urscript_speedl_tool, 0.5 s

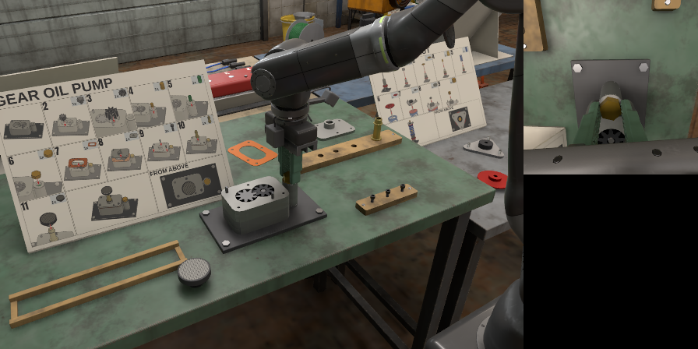R 43 474 742, 0 100 0, 52 0 -86, 25. Camera 1401, -1 54 84, 100 3 0

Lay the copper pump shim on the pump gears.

speedl(in_tool([0.000, 0.001, -0.002, 0.00, 0.00, 0.00]), a=5)
rq_move(162)
